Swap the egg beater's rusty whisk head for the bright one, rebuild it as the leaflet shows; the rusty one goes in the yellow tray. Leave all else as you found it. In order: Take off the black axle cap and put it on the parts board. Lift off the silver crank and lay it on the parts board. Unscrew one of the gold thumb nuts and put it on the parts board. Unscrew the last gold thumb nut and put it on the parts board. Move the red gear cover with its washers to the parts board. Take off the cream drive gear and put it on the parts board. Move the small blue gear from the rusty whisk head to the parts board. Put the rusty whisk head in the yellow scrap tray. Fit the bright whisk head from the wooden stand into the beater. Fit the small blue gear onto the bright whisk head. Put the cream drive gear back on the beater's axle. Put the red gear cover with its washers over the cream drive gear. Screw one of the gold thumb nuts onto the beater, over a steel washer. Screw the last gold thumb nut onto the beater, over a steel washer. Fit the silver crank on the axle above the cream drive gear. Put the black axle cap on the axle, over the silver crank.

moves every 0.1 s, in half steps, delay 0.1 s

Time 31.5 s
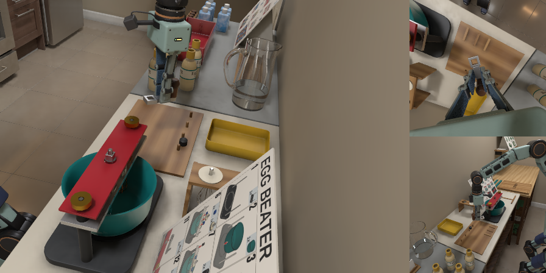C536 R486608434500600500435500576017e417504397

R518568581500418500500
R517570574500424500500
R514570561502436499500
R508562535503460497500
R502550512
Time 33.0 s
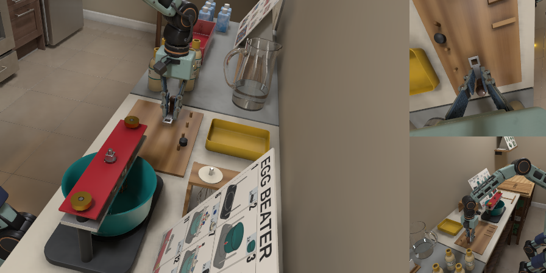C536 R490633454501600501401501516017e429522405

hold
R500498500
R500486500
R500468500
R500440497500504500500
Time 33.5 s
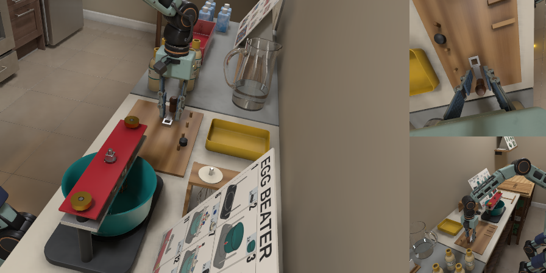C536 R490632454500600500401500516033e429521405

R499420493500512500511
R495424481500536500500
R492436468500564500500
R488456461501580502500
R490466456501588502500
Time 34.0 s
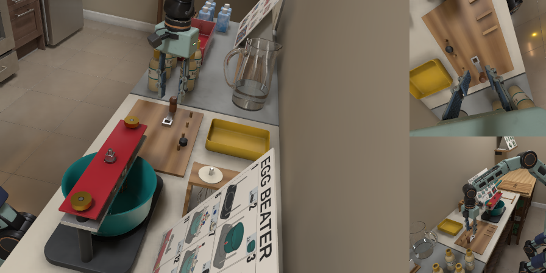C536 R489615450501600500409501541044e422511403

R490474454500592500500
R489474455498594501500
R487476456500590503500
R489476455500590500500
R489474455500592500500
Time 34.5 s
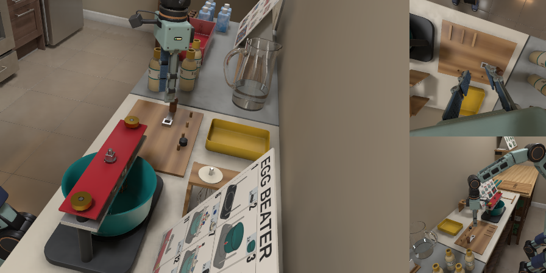C536 R486607438500600500471500596044e414502401

R487474453500594500500
R487476453500592500500
R489474455500592500500
R489474455500590500500
R489476455501592502500
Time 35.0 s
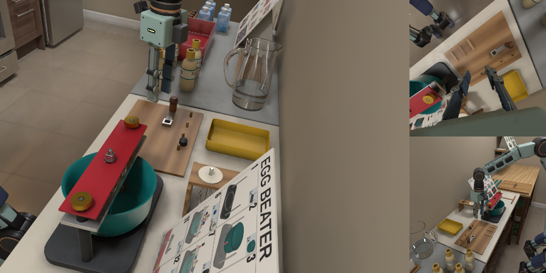C536 R483599424501600500561499579044e405494400

R489476455501592502500
R487476453500592500500
R489478455500590500500
R489478455500590500500
R489480452498592501500
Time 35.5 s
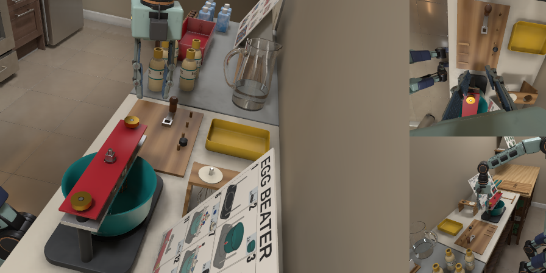C536 R480594413501600501599499514044e399490399

R486480452498592501500
R488482451500592500500
R489482452500592500500
R488486451501592502500
R488488451500590500500
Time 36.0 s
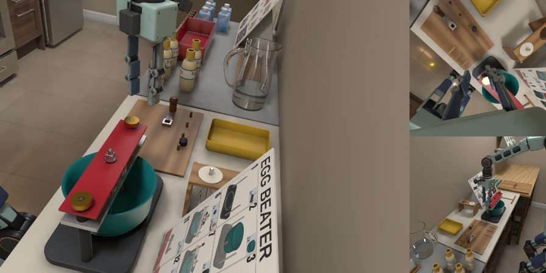C536 R477588399500600500569500428044e394487398

R489494455500584500500
R489502462500574500500
R494514474498548501500
R497520487500526500500
R499516496500510500500
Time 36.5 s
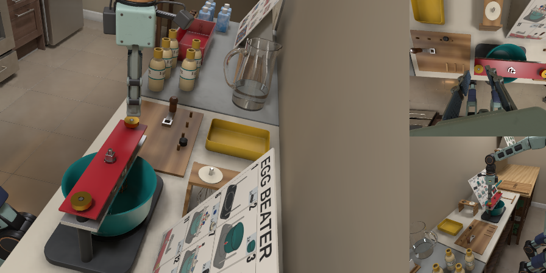C536 R474589389500600500513500401044e393487398

hold
hold
hold
hold
R498514501
R497528503
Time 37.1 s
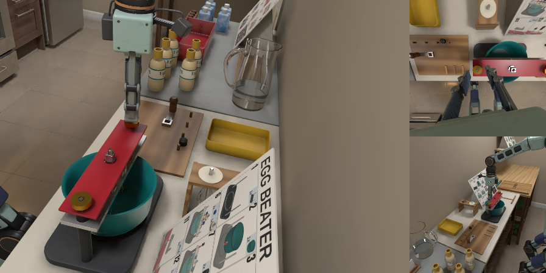C536 R474590388500600500510500401044e393487398

R498534501e510506497
R500530500
R499518498
hold
hold
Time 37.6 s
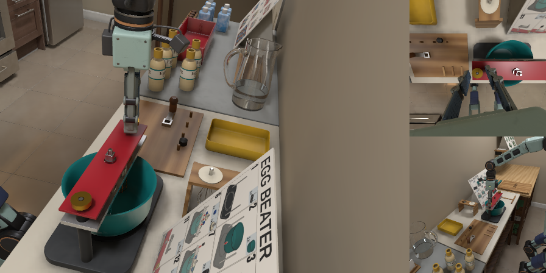C536 R474597389500600500511500401044e395488398

R500500500500500500460
R500500500500500500460
R500500500500500500460
hold
hold
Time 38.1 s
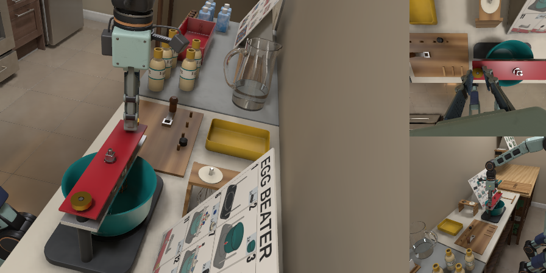C536 R474597389500600500511500401028e395488398

hold
R502500499500494500500
R502500499500456500500
R500500500500416500500
R499500498500398500500
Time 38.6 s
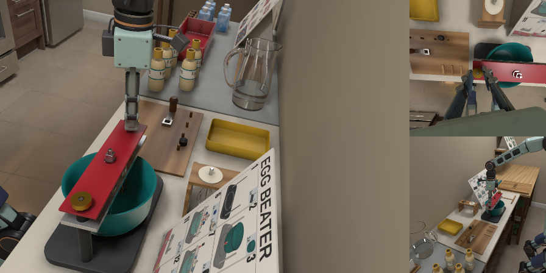C536 R474597389500600500524500403027e395488397

R499500498498392501500
R499500498497390500500
R499500498499390498500
R499500498500394500500
R499500498498394501500
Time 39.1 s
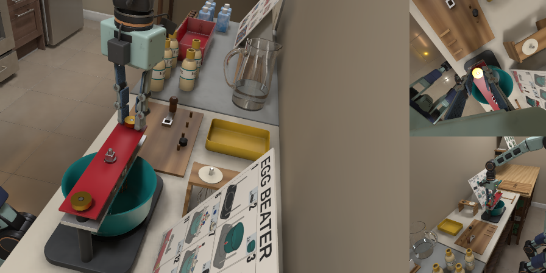C536 R474597389500600500597500477027e395487391

R499500498498392501500
R499500498500392500500
R499500498500392500500
R500500497498392501500
R500500497498392501500
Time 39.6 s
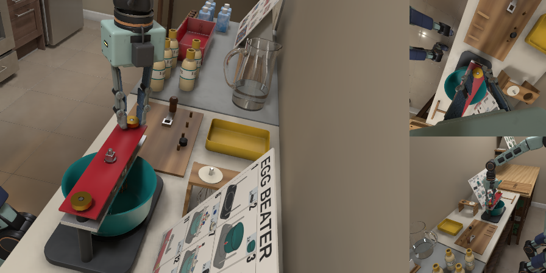C536 R474597389500600500572500569027e395487386

R500500497498392501500
R500500497498392501500
R499500498498392501500
R499500498497394500500
R500500497497392500500
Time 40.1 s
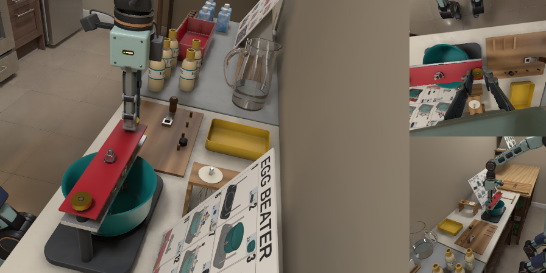C536 R474597389500600501480499598027e395487381

R500500497498392501500
R500500497498394501500
R500500497497394500500
R499500498497394500500
R499500498499392498500
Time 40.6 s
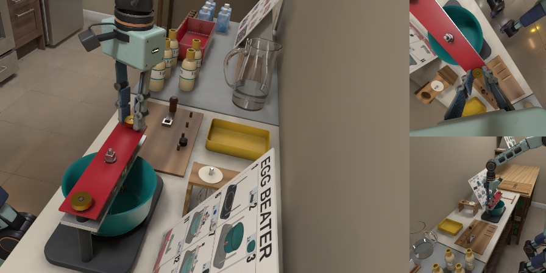C536 R474597389500600500411500545027e396487378

R500500497500392500500
R500502497500392500500
R500502497500392500500
R499502498498392501500
R499502498498392501500
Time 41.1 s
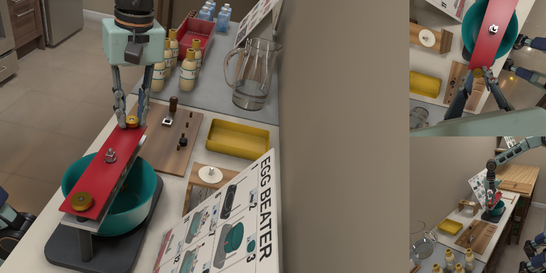C536 R474597389500600500414500449027e396488373

R499502498500394500500
R500502497498394501500
R500502497498398501500
R497502497498406501500e506510464
R499502496498434501500e505514459
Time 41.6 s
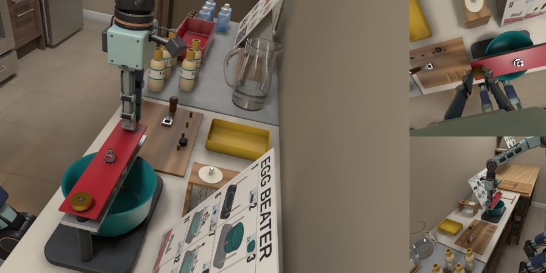C536 R474596389500600500496500400027e397489366

R499502496500470500500
hold
hold
R500502497498502501514
hold
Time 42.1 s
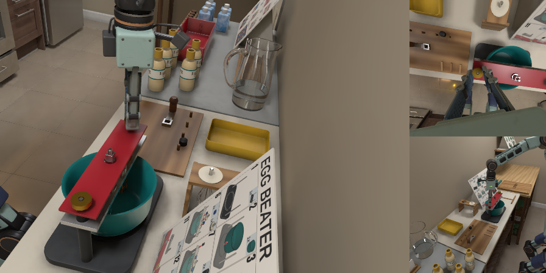C536 R474596389500600500526500403027e397491361

hold
hold
R498500501500510500500
R498500501502550499500
R500500500500592497500
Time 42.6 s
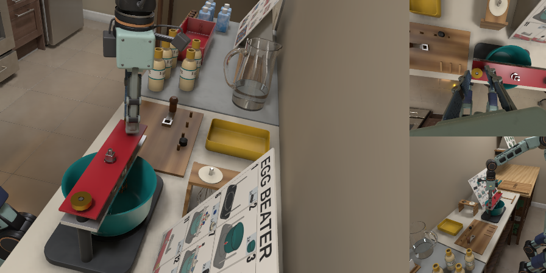C536 R474597389500600500523500403041e398491362

R501500502500608500500
R501500502500612500500
R500500500500614500500
R498498501500612500500
R500498500500612500500
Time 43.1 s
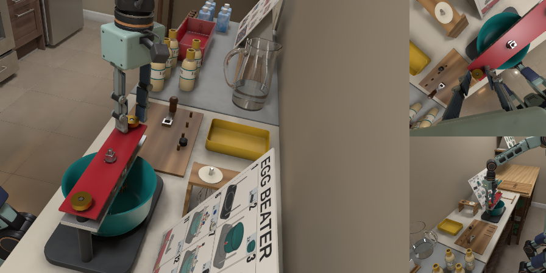C536 R474597389500600500434500425041e397489368

R500500500500612500500
R500500500500612500500
R500500500500614500500
R500500500499612498500
R500500500499610498500
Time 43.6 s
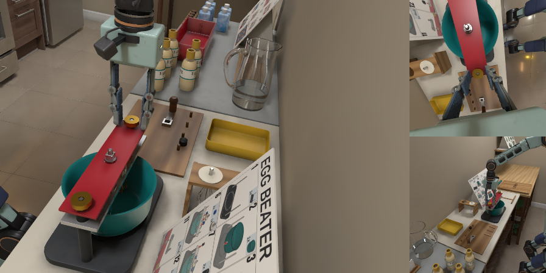C536 R474597389500600500405500531041e396487376

R500498500502610499500
R500500500502612499500
R500500500500612500500
R501500502500612500500
R500500500500610500500
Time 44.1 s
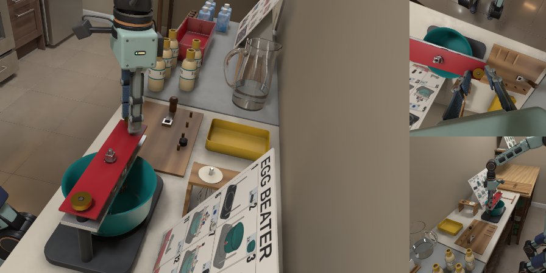C536 R474597389500600500469500595041e395487380

R500500500502612499500
R500500500502614499500
R500500500500612500500
R498500501500610500500
R498500501502612499500
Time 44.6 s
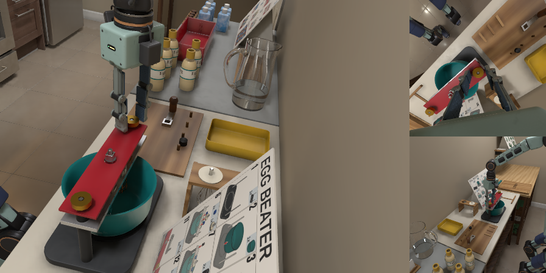C536 R474597389500600500566500575041e395487385

R500498500502612499500
R500500500500612500500
R500500500500610500500
R501500502500612500500
R500500500500614500500
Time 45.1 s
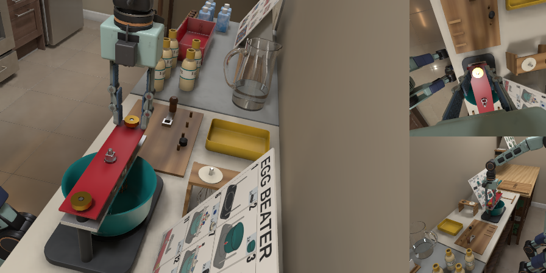C536 R474597389500600500595500470041e395487390

R500500500502612499500
R500500500502610499500
R500500500500604500500
R501502502500578500500
R500500500500556500500
